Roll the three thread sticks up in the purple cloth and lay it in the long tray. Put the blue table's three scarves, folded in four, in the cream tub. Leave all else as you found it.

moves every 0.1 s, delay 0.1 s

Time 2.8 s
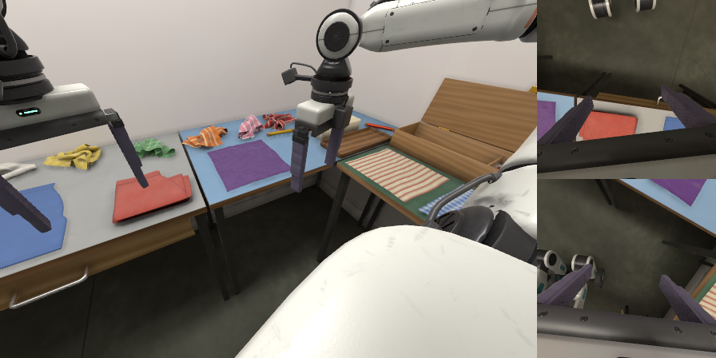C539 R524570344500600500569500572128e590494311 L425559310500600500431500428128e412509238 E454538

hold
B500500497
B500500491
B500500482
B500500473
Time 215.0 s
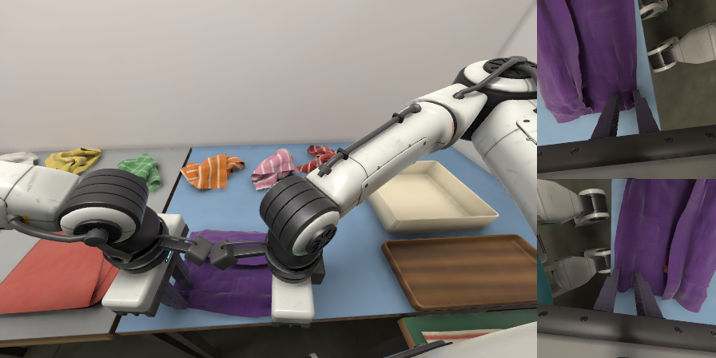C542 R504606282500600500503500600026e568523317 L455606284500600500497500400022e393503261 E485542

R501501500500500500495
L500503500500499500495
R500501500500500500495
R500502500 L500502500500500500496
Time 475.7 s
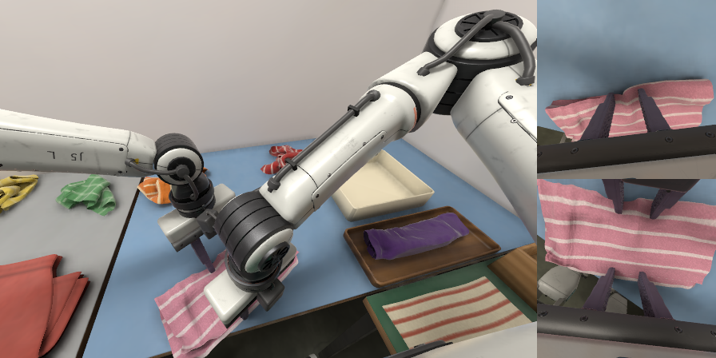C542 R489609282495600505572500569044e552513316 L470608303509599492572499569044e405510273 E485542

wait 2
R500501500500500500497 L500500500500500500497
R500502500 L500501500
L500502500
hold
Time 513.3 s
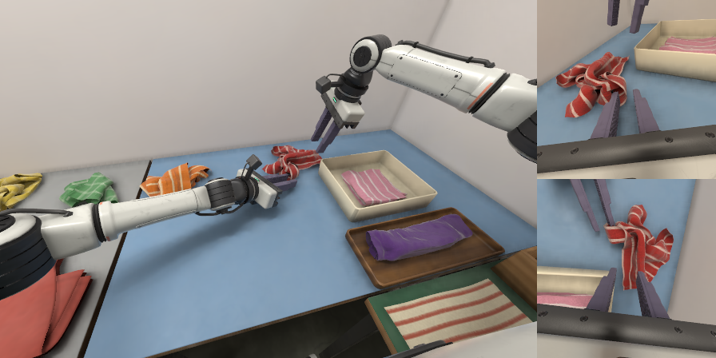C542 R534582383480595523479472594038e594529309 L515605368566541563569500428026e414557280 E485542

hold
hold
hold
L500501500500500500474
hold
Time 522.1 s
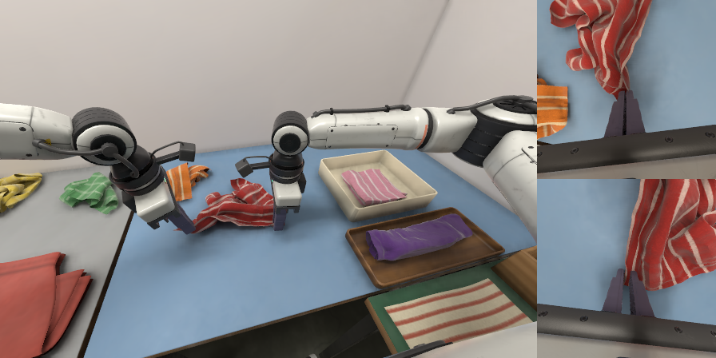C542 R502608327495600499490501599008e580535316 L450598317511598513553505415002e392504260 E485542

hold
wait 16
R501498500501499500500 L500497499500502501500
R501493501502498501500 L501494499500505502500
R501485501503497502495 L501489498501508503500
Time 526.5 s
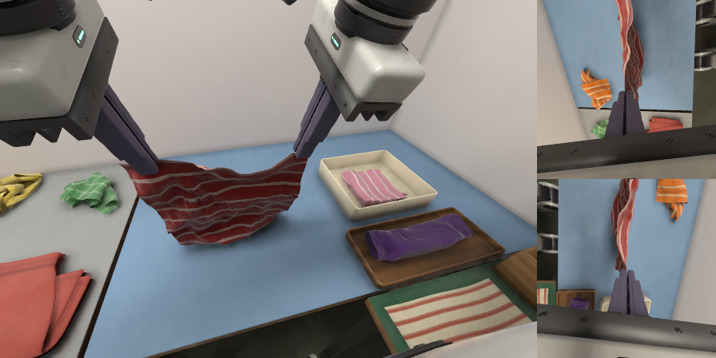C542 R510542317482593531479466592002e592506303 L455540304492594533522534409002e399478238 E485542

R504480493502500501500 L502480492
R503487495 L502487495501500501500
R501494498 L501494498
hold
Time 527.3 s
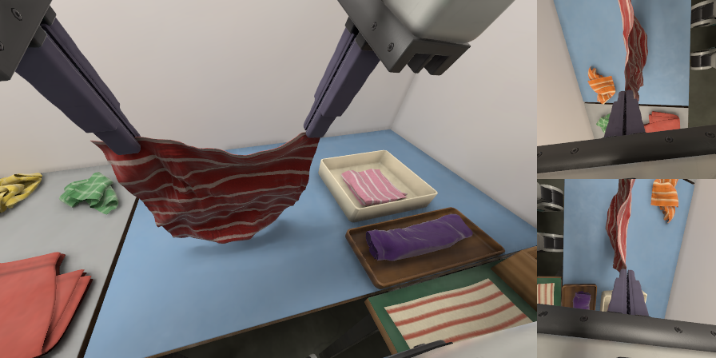C542 R512532313481592533480463591002e592502301 L456530299491593536521538410002e400475234 E485542

hold
hold
hold
hold
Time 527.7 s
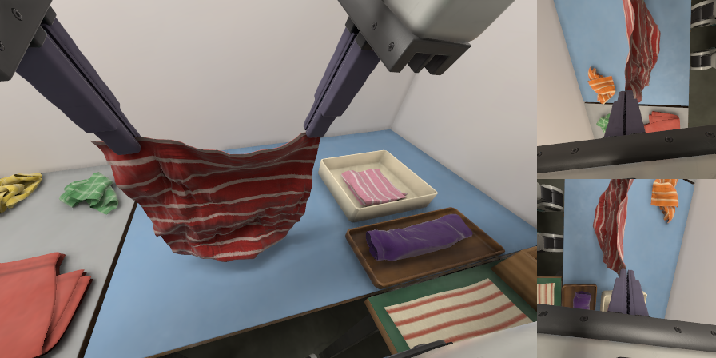C542 R512532313481592533480463591002e592502301 L456530300491593536521538410002e400475234 E485542

hold
hold
hold
hold
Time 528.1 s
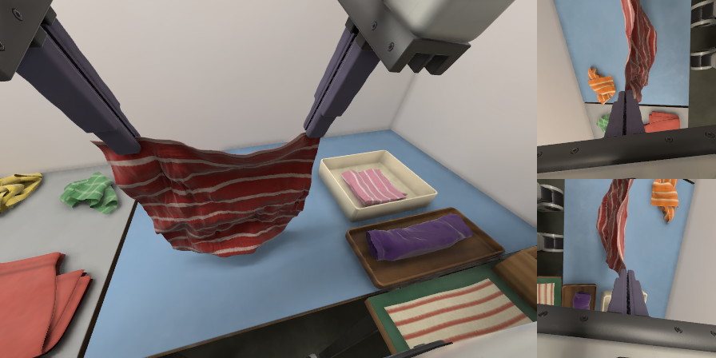C542 R512532313481592533480463591002e592502301 L456530300491593536521538410002e400475234 E485542

hold
hold
hold
hold
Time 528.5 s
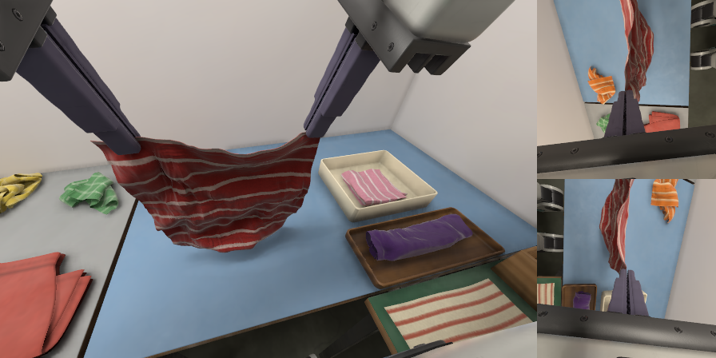C542 R512532313481592533480463591002e592502301 L456530300491593536521538410002e400475234 E485542

hold
hold
hold
hold
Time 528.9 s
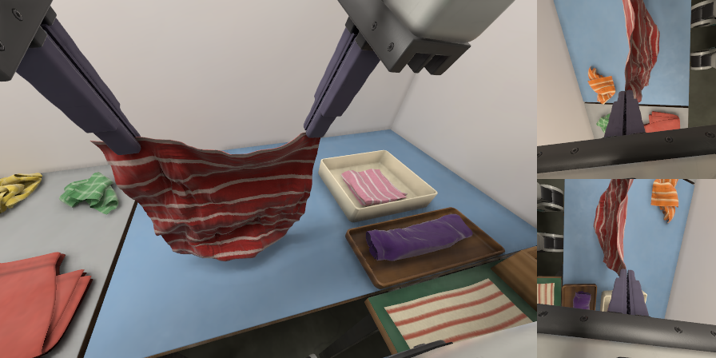C542 R512532313481592533480463591002e592502301 L456530300491593536521538410002e400475234 E485542

hold
hold
hold
hold
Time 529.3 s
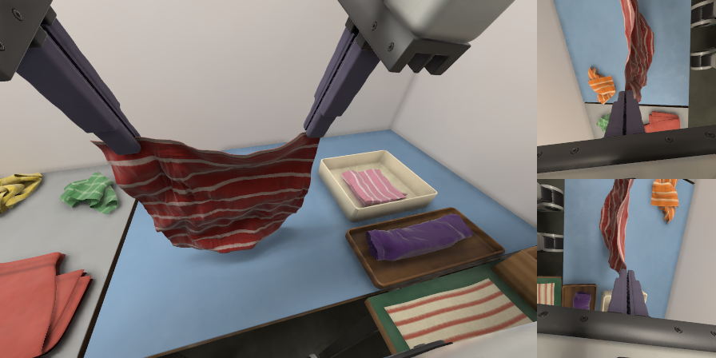C542 R512532313481592533480463591002e592502301 L456530300491593536521538410002e400475234 E485542

hold
hold
hold
hold
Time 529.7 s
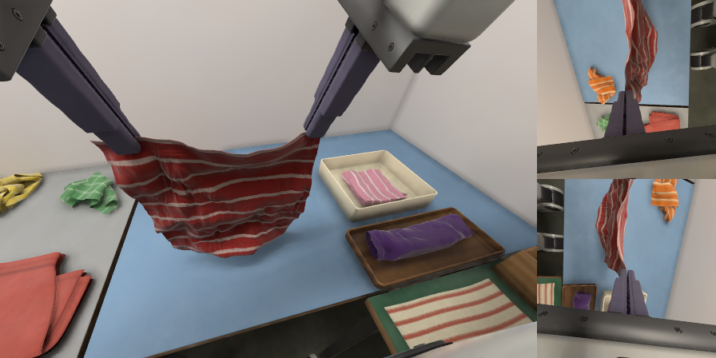C542 R512532313481592533480463591002e592502301 L456530300491593536521538410002e400475234 E485542

hold
hold
hold
hold
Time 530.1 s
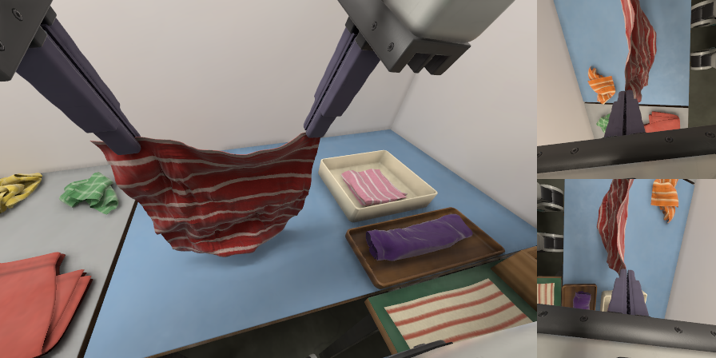C542 R512532313481592533480463591002e592502301 L456530300491593536521538410002e400475234 E485542

hold
hold
hold
hold
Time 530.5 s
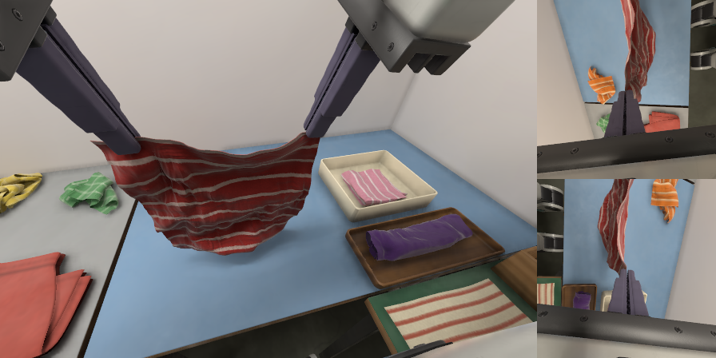C542 R512532313481592533480463591002e592502301 L456530300491593536521538410002e400475234 E485542

hold
hold
hold
hold
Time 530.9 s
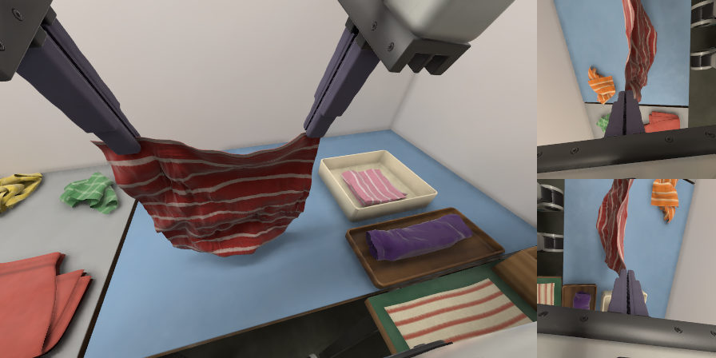C542 R512532313481592533480463591002e592502301 L456530300491593536521538410002e400475234 E485542

hold
hold
hold
hold
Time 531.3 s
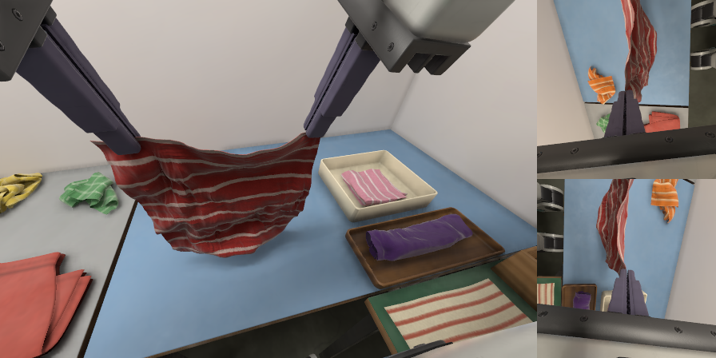C542 R512532313481592533480463591002e592502301 L456530300491593536521538410002e400475234 E485542

hold
hold
hold
hold
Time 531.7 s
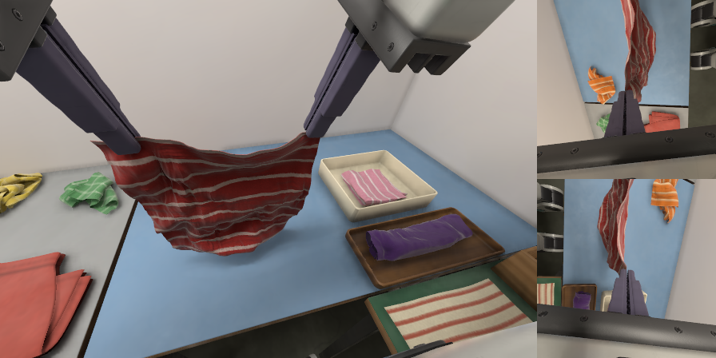C542 R512532313481592533480463591002e592502301 L456530300491593536521538410002e400475234 E485542

hold
hold
hold
hold
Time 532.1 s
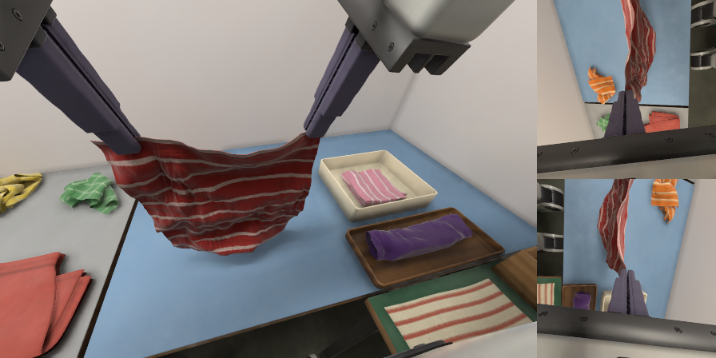C542 R512532313481592533480463591002e592502301 L456530300491593536521538410002e400475234 E485542

R500500501 L500500501
R499500505 L499500505
R498501511501501500500 L497501511
R496502518 L495502518
R495502524501500500500 L494502524501499500500e503502509
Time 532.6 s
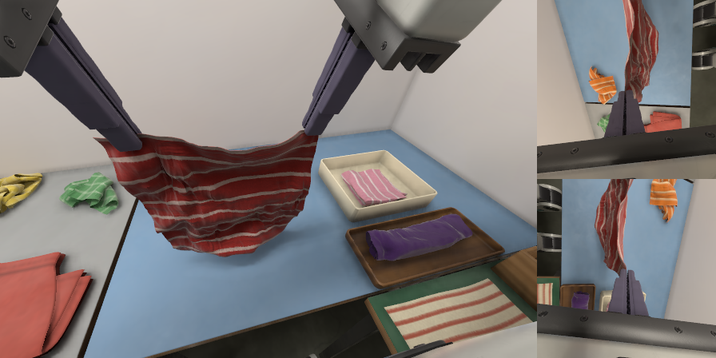C542 R511532317481592534480462591002e591502302 L455530303491593536522537410002e400476237 E485542

R495502530 L493502529e505502511
R494502533 L492502533501500500500e505505514
R493502534502500501500e494503505 L492502534e505506516
R493502534e494502504 L492502534502500500500e505506517
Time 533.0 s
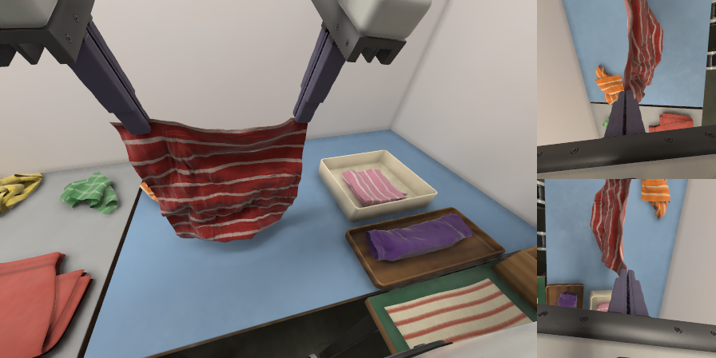C542 R509533328481592534480463591002e589504304 L452531314491593537522538410002e402477241 E485542

R494504534 L492503533e505506516
R494506534 L492506533
R494507534502501500500 L492507534
R494508533 L493508533502500501500
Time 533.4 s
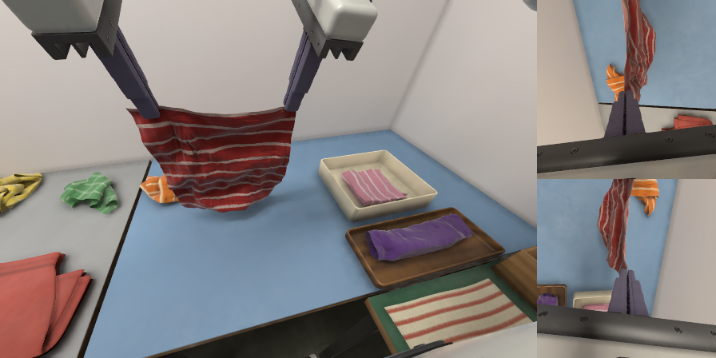C542 R506535343481592535480462590002e585506307 L449532329491592538522539411002e405480249 E485542

R495509531502500500500 L493510531
R495511527 L494511527
R497516515500500500500 L497515515500500499500
R500520501499500500500 L500520501499500499500
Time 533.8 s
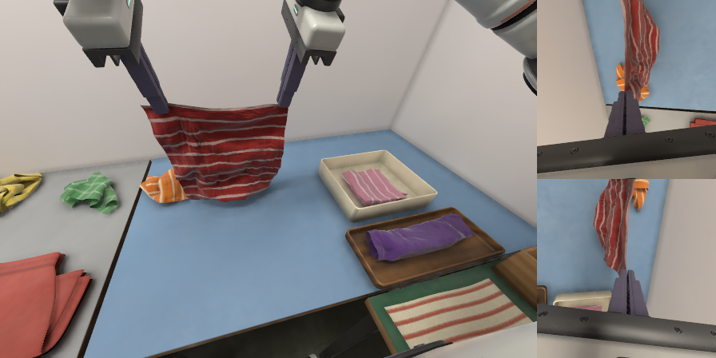C542 R503540358481591536481460590002e581510310 L445538344491592538522540411002e408486258 E485542

R503521487498500500500e510507499 L503522487498500499500
R506522477496500499500e513506497 L505522477496500499500e492499493
R506521472495500499500e512506497 L506520472495500499500
R507519470495500499500 L507519470495500499500
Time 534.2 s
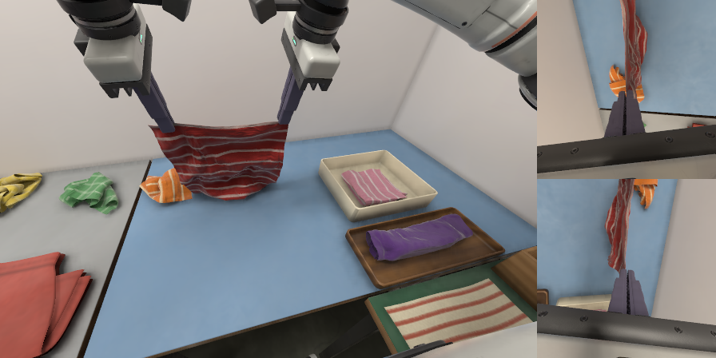C542 R505550351482593533480464591002e586513310 L447548337492594534523535409002e404486256 E485542

R507518469495499499500 L506518469495500499500
R506518469495499499500 L506517469495500499500
R506517470495500499500 L507517469495500499500
R507516469495500499500 L507517469496500499500
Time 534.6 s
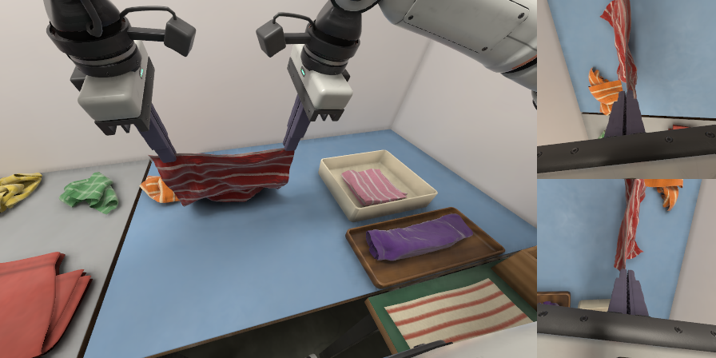C542 R508558338483595526479470593002e591516308 L450555324493596528523529407002e400486252 E485542

R507515468495500499500 L507515468496500499500e494498492
R507515467495499498500 L507514468495500499500e495498493
R507515468495499498500 L507515468495500499500e495499494
R507515468495500499500 L507515468495500498500e495500495
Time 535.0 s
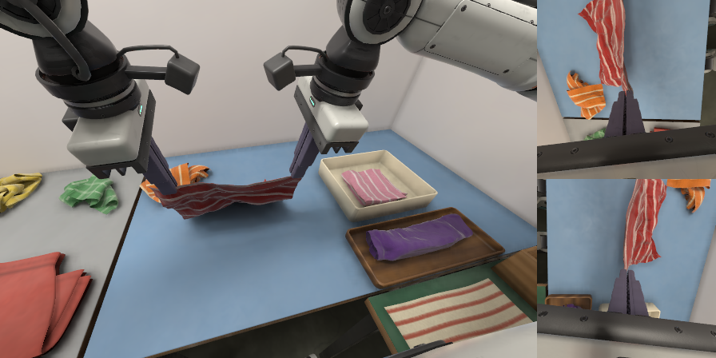C542 R511565323485597520478477595002e594518307 L453563309495597522524523406002e397486249 E485542

R507513468495500499500 L507513468495500499500e495500495
R506513467495500499500 L507512467495500499500e496500495
R507512467495500499500 L507512467495500499500e496500495
R507511468496499499500e505499497 L506512468495501499500e497500496
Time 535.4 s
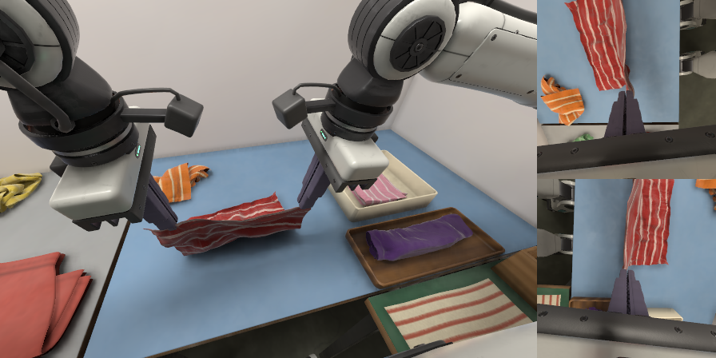C542 R514571311486598514478483596002e597520306 L456568297496599516524517404002e396486247 E485542

R506510471496499499500e503498498 L506511470496501499500e498499497
R505509475496500499500 L506509474496500499500e499499497
R505507480497500499500 L504506481
R503504487498500499500 L503504487498500499500
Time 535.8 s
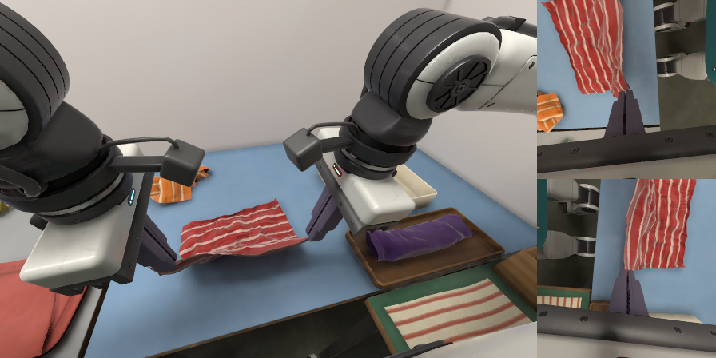C542 R517575297488599508477489597002e599520305 L459573282498599510524510403002e395485245 E485542

R501502494 L501502493
R500501498499500500500 L500501498499500500500
hold
hold
